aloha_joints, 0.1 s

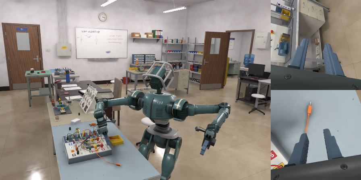R joints 90 31 -86 75 -74 75 -93, 563 -93 159, 3 43 -90, 70 63 32, 30. L joints 77 122 -87 126 -111 10 124, 398 502 233, 94 0 -35, -34 -20 -92, 30. Torso joints 353. Base. Camera 1510 777 846, -80 -55 -23, -57 82 2
[1.335, 2.124, -1.516, 2.193, -1.937, 0.183, 2.171, 0.27, 1.569, 0.547, -1.505, 1.304, -1.284, 1.308, -1.630, 0.27, 0.353, 0.000, 0.000, 0.000]

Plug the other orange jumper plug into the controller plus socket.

[1.335, 2.124, -1.516, 2.193, -1.937, 0.183, 2.171, 0.27, 1.501, 0.499, -1.496, 1.223, -1.147, 1.284, -1.523, 0.27, 0.353, 0.000, 0.000, 0.000]
